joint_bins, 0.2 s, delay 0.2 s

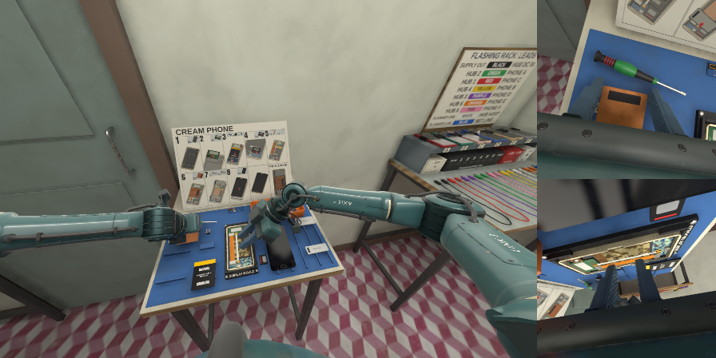R joints 68 37 -84 99 -81 49 -41, 444 0 38, -2 70 -71, -100 -3 0, 25. L joints 92 41 -116 110 41 -61 92, 534 171 21, 61 2 -79, 3 -100 0, 61. Torso joints 387. Base. Camera 116 -16 480, 80 -14 -58, -18 -98 0

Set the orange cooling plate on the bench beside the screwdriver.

128 128 128 128 128 128 128 59 127 128 128 127 128 129 128 129 128 128 128 128
